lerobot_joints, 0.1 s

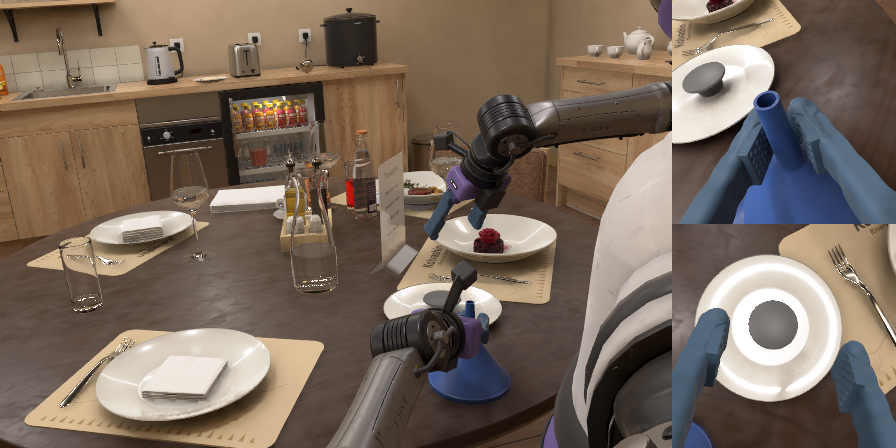R joints 56 98 -57 128 -120 74 72, 413 -511 178, 47 -33 -82, -58 -82 0, 70. L joints 48 -14 -79 74 -113 27 -24, 335 -353 89, -4 -95 -31, -100 5 0, 9. Torso joints 154. Camera 81 443 519, 48 -82 -31, -87 -48 -6
{"right_j1.pos": 56.0, "right_j2.pos": 98.1, "right_j3.pos": -57.1, "right_j4.pos": 128.0, "right_j5.pos": -120.3, "right_j6.pos": 73.8, "right_j7.pos": 72.3, "right_grip.pos": 70, "left_j1.pos": 47.7, "left_j2.pos": -14.3, "left_j3.pos": -79.3, "left_j4.pos": 74.5, "left_j5.pos": -112.6, "left_j6.pos": 27.0, "left_j7.pos": -24.0, "left_grip.pos": 9, "t1.pos": 154.3}

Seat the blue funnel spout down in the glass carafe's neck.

{"right_j1.pos": 56.0, "right_j2.pos": 98.1, "right_j3.pos": -57.1, "right_j4.pos": 128.0, "right_j5.pos": -120.3, "right_j6.pos": 73.8, "right_j7.pos": 72.3, "right_grip.pos": 70, "left_j1.pos": 47.7, "left_j2.pos": -14.3, "left_j3.pos": -79.3, "left_j4.pos": 74.4, "left_j5.pos": -112.6, "left_j6.pos": 27.0, "left_j7.pos": -23.9, "left_grip.pos": 0, "t1.pos": 154.3}
